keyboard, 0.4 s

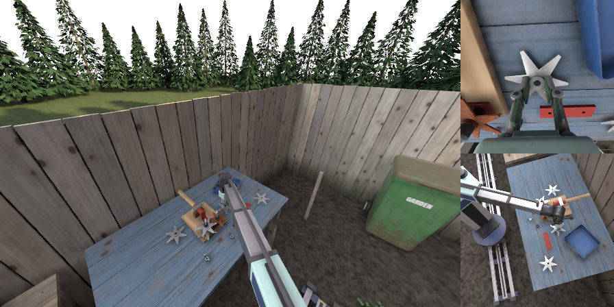R -33 815 753, 0 100 0, 69 0 72, 27. Base. Camera 840, 0 48 88, 100 0 0

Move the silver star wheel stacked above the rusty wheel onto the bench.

> z20
